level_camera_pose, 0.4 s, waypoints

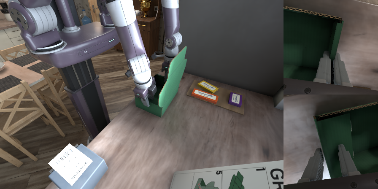R 26 425 439, 18 96 20, 52 -27 82, 33. L 142 434 620, 0 100 3, 53 -2 85, 9. Base. Camera 497, -1 66 75, 100 2 0
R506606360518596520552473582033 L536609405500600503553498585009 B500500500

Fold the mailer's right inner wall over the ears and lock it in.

R506608359505600505554493584033 L536609405501600504553496585000
